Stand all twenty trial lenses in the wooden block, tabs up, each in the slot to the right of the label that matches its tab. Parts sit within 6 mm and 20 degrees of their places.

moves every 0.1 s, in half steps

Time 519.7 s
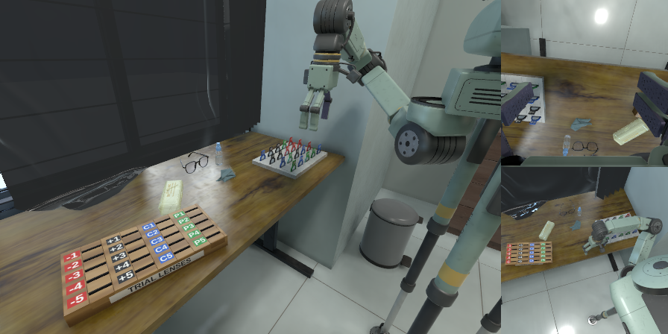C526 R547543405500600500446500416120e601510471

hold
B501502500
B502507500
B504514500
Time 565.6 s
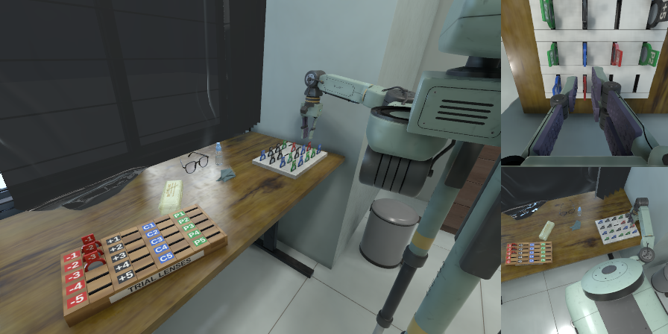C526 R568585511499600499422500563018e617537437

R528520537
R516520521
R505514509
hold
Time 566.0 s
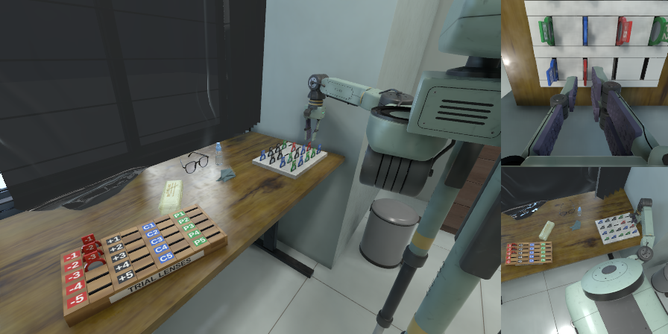C526 R574590518499600499422500563018e615539438

R498500501502500499500
hold
R499502498
R499514498
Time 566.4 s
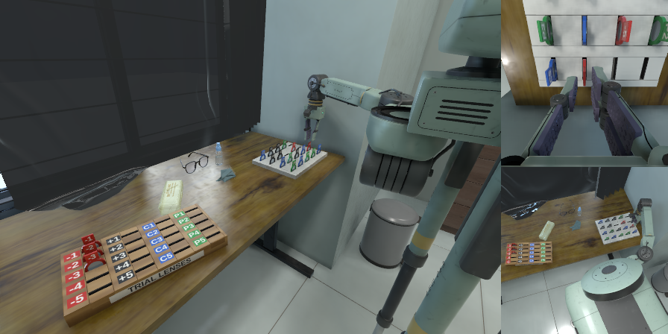C526 R574590518500600500422500563018e616539438

R500524500
R500526500
R500520500500500500482
R500514500
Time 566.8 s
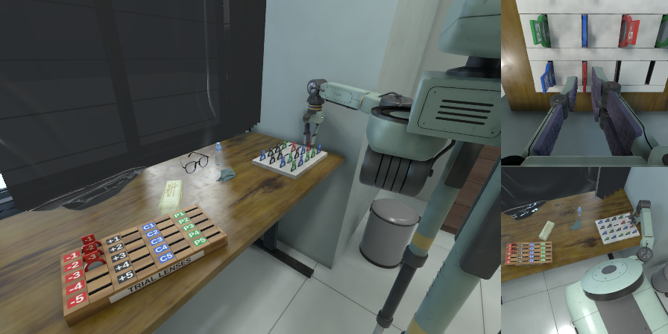C526 R574595518500600500422500563018e616541438

R500510500
hold
hold
hold
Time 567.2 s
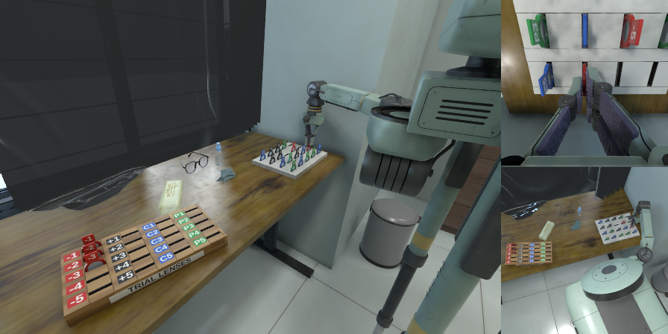C526 R574596518500600500422500563003e616542438

hold
hold
R498476501
R497450499
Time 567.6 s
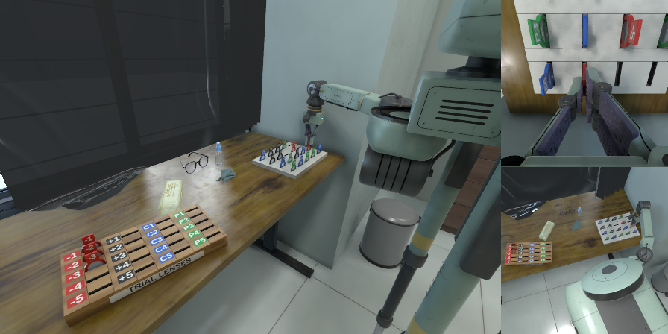C526 R574594518500600500422500563003e616541438

R493426490
R483416477
R464430453
R449454432
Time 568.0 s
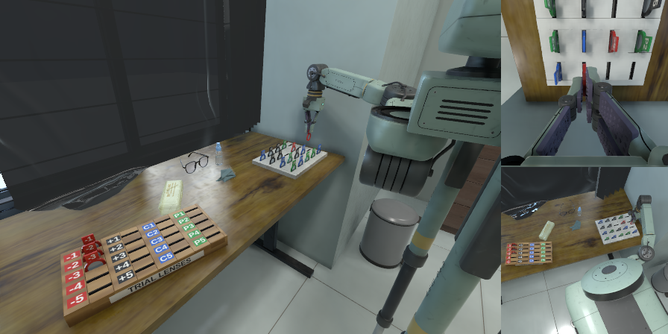C526 R569578512500600501422499563003e617533436

R438476422
R437492418
R433498415
R433500415498502501500
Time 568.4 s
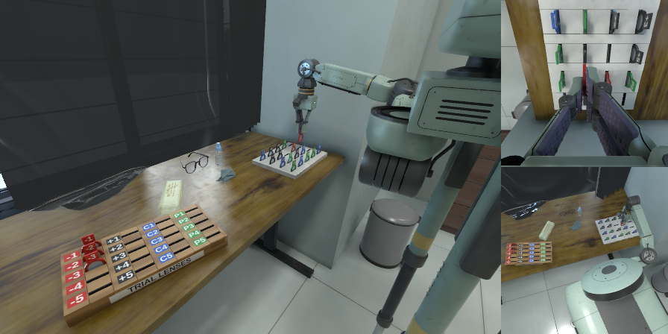C526 R556575495500600501422499563003e621530434

R429502413
R432502414498504501500e495500503
R431502412498504501500e486498507
R433500415498504501500e481496510
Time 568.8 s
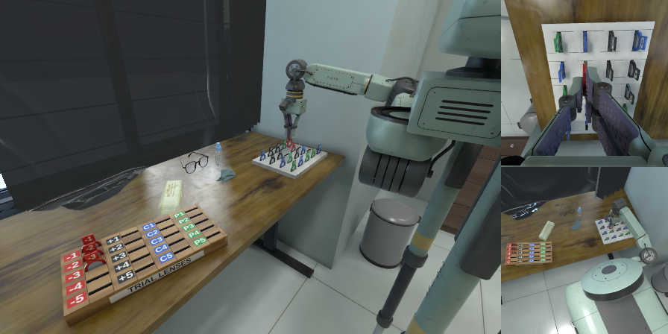C526 R543575478500600501424499565003e620529434

R430500415498504501500e473490512
R430502415498504501500
R432502414498504501500
R433500415498506501500
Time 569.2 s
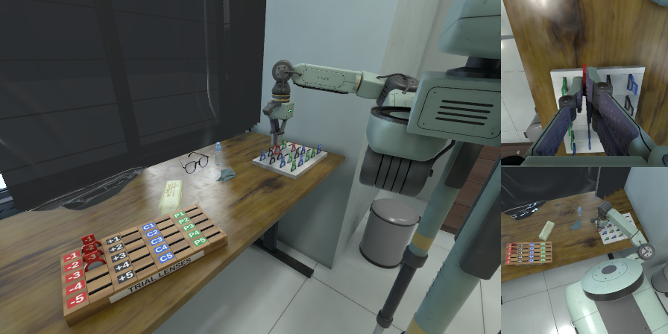C526 R526575457500600501426500567003e613526437

R434500417498506501500
R433500415498504501500
R434500417498504501500
R433500415498506501500
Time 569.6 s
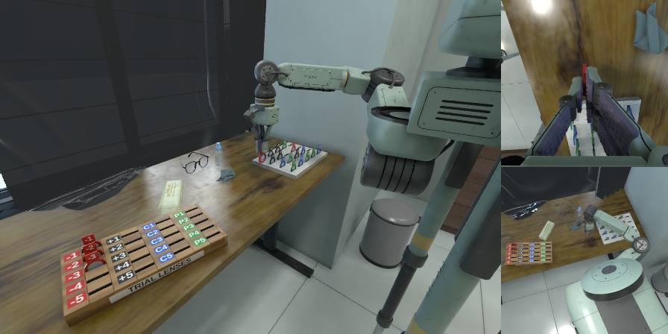C526 R511575438500600500429500570003e601522440

R434500417500506500500
R436500416500506500500
R433500415498506501500
R432500414498506501500e409512512
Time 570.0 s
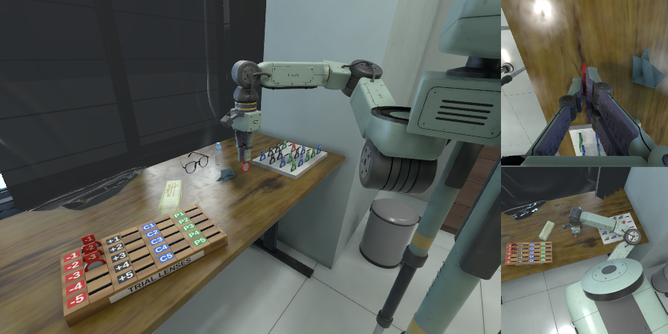C526 R496575419501600500432500573003e583517442

R433500415e405518509
R433500415498504501500
R433500415500506500500
R433500415e399504485
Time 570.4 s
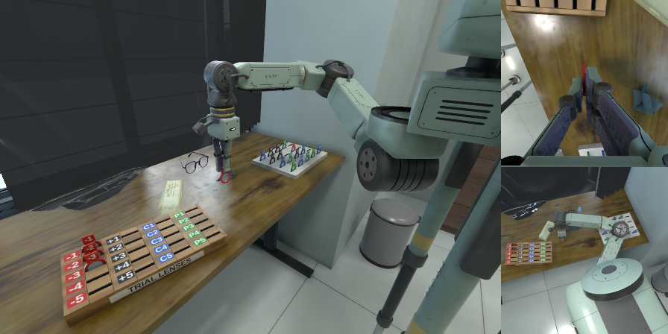C526 R482575401501600500435501576003e562517441

R433500415499504503500e396522482
R434500417499504503500e403514474
R434500417
R433500415500502500500
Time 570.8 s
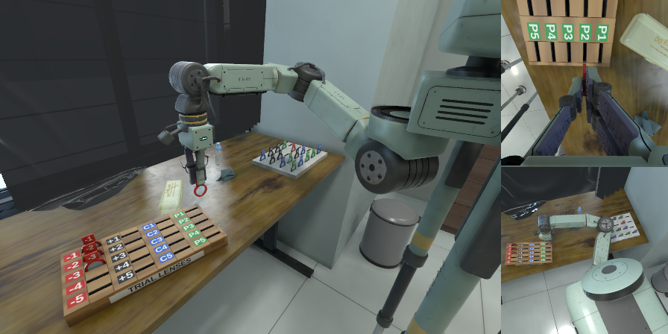C526 R467575382501600500437500577003e539520435

R433500415500504500500
R435500415
R436500416
R434500417499500503500
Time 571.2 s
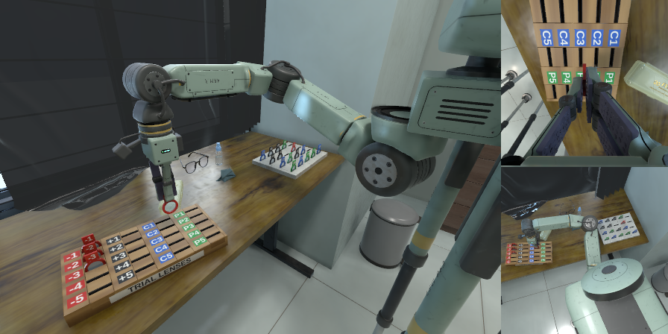C526 R452575363501600500438501579003e520518422

R434500417
R435500419
R435502419
R436504421
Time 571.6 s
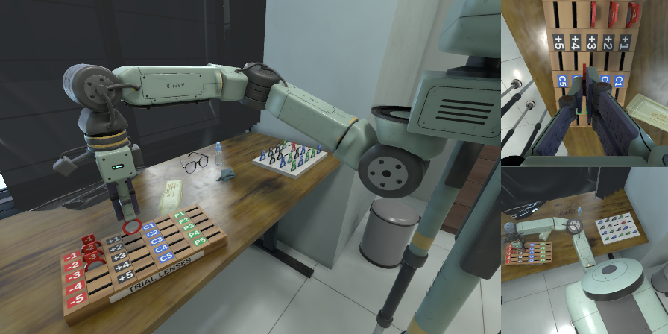C526 R438575345501600500438501579003e504520405

R441506427
R451508442
R466510461
R480514479
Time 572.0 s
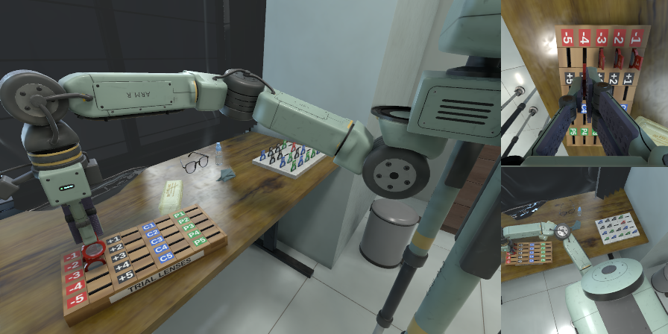C526 R427577331501600500438501579003e495523389

R491510491
hold
hold
hold
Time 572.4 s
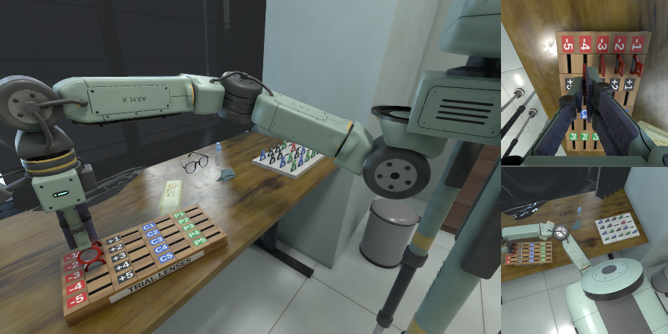C526 R426578330500600500438500579003e495523388

hold
R498520501
R498540501
R498548501
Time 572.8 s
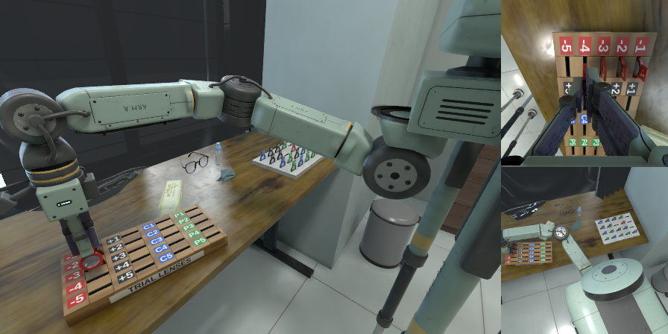C526 R426584330501600500438500579003e494526389

R501542502
R501538502
R500532500
R500524500
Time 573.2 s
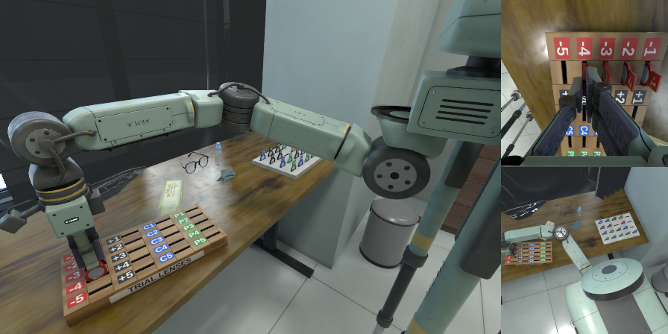C526 R426591330501600500438500579003e494529390

R500518500500500500512
R500510500
R500504500
hold
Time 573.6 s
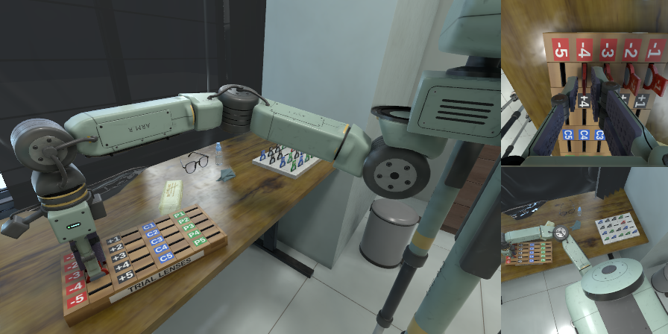C526 R426593330501600500438500579017e493531390

hold
hold
hold
hold
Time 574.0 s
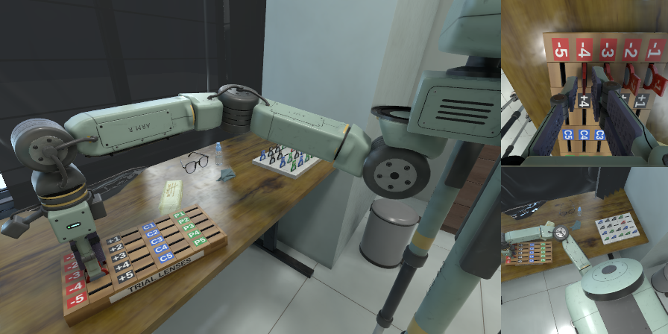C526 R426593330501600500438500579018e493531390

hold
hold
hold
hold
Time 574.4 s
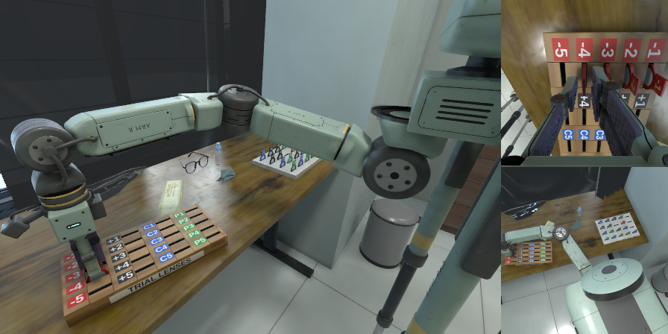C526 R426593330501600500438500579018e493531390

hold
hold
R504480507
R511460517
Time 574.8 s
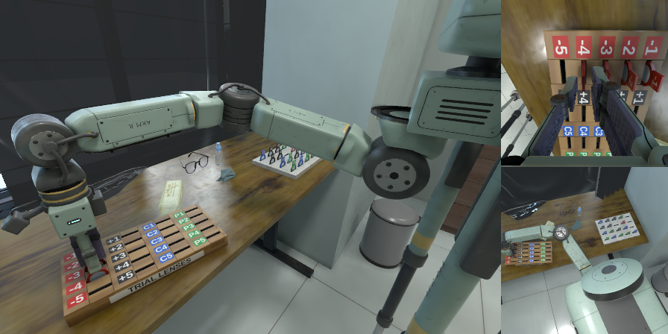C526 R426590331501600500438500579018e494530391

R529458541
R549468567
R559482586
R563494589
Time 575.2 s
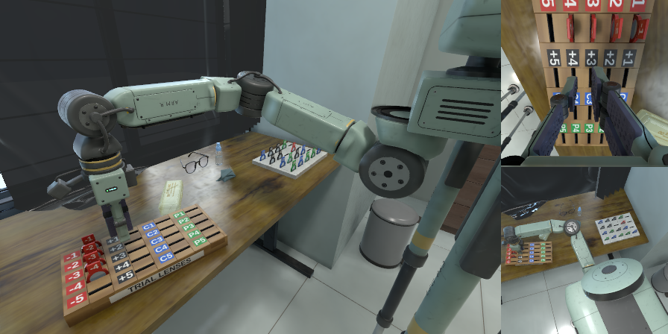C526 R437585347500600500438500579018e503524405

R562500587500498500500
R563500589
R564500591499498498500
R564502591501496497500
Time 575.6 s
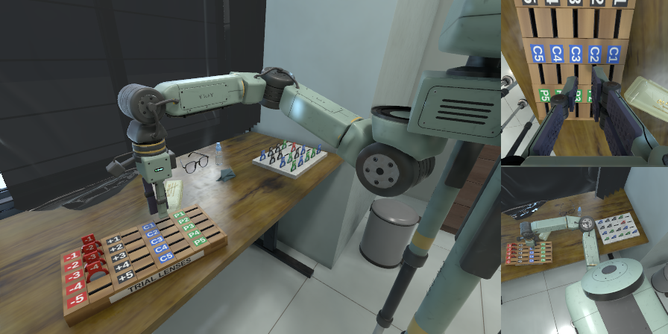C526 R451584366499600500437500578018e518522422

R564502591501496497500
R560500588499496498500
R560500588499496498500
R563500589501494497500
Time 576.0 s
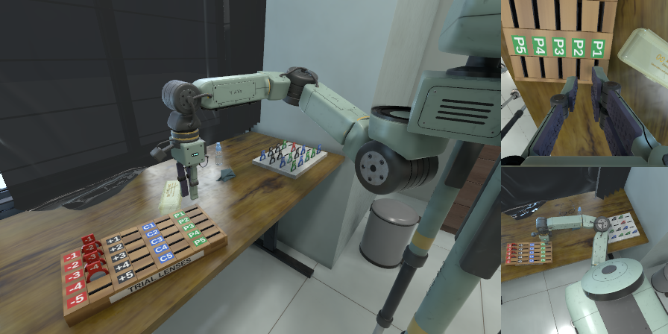C526 R464585386500600499435500576018e537523435

R562500587502494499500
R563500589502494499500
R562500587499494498500
R561500590499494498500
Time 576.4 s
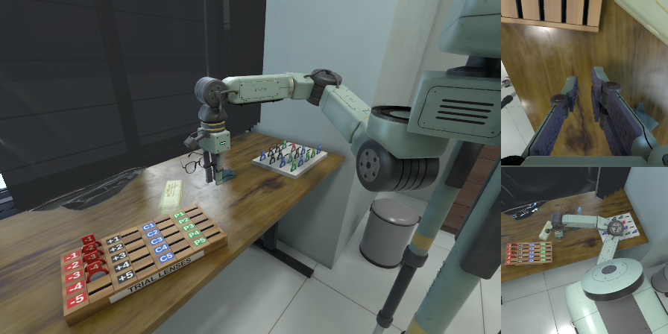C526 R478584405500600499431500572018e558524443

R560500588502494499500
R562500587502494499500
R562500587
R563500589500496500500
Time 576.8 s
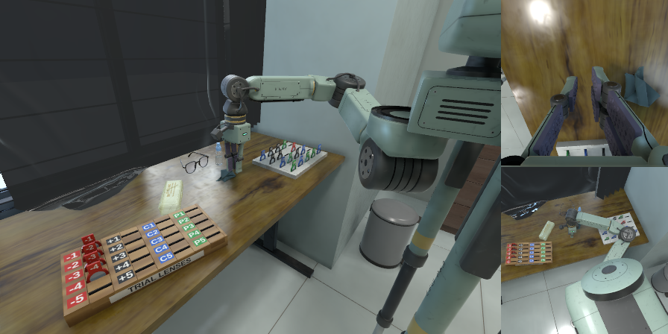C526 R492584425500600500428500570018e578527445

R560500588500494500500
R560500588502494499500
R562502587502494499500
R562502587502494499500
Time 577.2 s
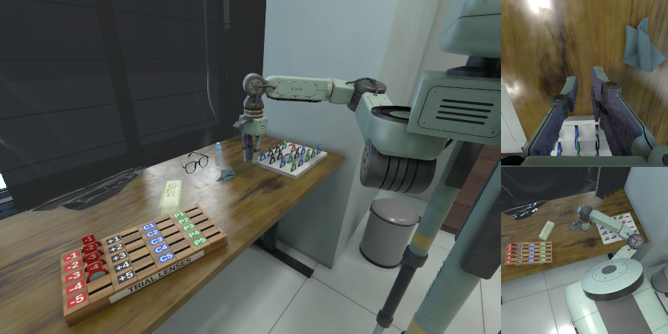C526 R505585444499600500425500566018e594530444

R562500587
R560498588501496497500
R560500588
R559500586500498500500
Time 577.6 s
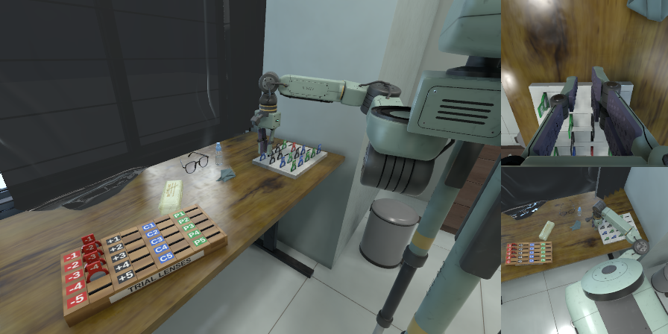C526 R519584464500600500423500564018e605533442

R562500587500496500500
R562500587
R560500588
R561500590
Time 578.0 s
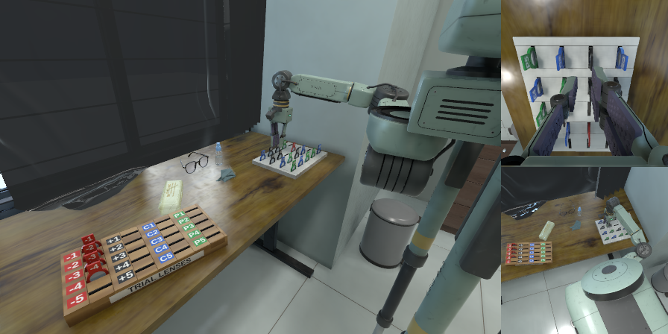C526 R532584483500600499422500563018e610534440

R562500587503500501500
R561500586
R560502588502500499500
R556506586
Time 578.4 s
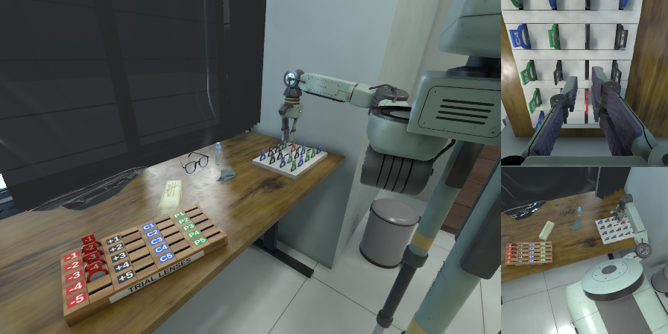C526 R544584500500600499422500563018e611536440

R550512573
R541516560
R525520539
R513522520
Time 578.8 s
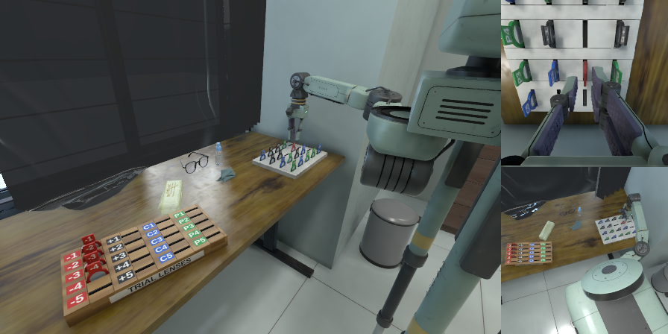C526 R554589514500600499422500563018e607538442

hold
R498504501
hold
hold
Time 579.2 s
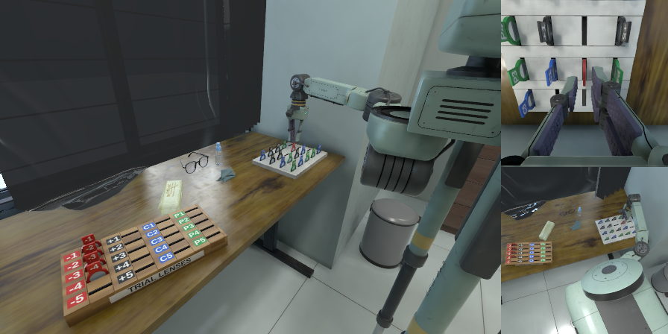C526 R554590514500600500422500563018e607538442

R500514500
R500526500
R500528500
R500522500500500500482
